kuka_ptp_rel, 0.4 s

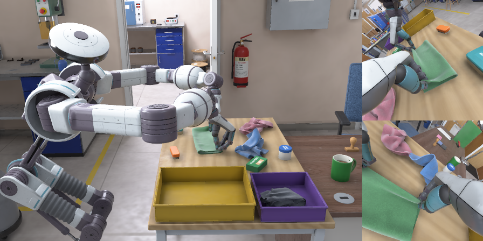R joints 132 32 -100 106 67 -73 75, 755 -1 33, -17 -1 -99, 98 8 -17, 0, tips 22 48 154, 33 63 155, 7 57 153. L joints 112 57 -76 97 111 -69 -51, 734 227 32, 0 1 -100, -7 100 1, 0, tips 23 -45 154, 32 -63 155, 6 -60 154. Torso joints 285. Base. Camera 621 -1490 757, -3 93 -37, 100 2 -3

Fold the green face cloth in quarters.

R: PTP_REL {A1 -0.01, A2 -0.12, A3 0.11, A4 -0.52, A5 0.16, A6 0.07, A7 -0.43}
R: GRIP(11.4)
R: SET_thumb({thumb_x -3.3, thumb_y -40.9, thumb_z 11.5})
R: SET_index({index_x 1.9, index_y 36.3, index_z 9.5})
R: SET_middle({middle_x -1.1, middle_y 25.0, middle_z 4.8})
L: PTP_REL {A1 -0.07, A2 0.19, A3 0.15, A4 -0.23, A5 0.16, A6 -0.23, A7 -0.39}
L: GRIP(21.5)
L: SET_thumb({thumb_x -3.2, thumb_y 44.6, thumb_z 12.1})
L: SET_index({index_x 2.1, index_y -42.1, index_z 9.9})
L: SET_middle({middle_x -1.3, middle_y -31.1, middle_z 6.1})
